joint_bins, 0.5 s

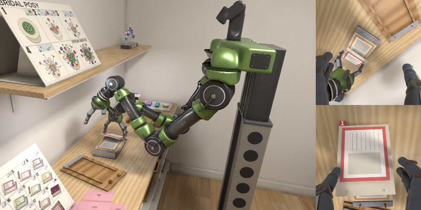R joints -18 20 100 -15 -78 -165, 624 -89 79, 7 -6 -100, -100 1 -7, 116, tips 0 -66 148, 12 67 147, -12 66 148. L joints -14 32 109 -16 -103 -140, 629 82 238, 10 -26 -96, 87 48 -4, 126, tips 0 79 144, 12 -78 145, -12 -77 145. Torso joints 564. Base. Camera 155 1094 760, 17 -92 -36, -98 -20 6

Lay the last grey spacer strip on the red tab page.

130 133 117 138 128 129 229 128 127 127 128 128 128 128 130 127 132 139 54 84 149 187 255 128 128 128 128 128 128 128 128 128 128 128 128 128
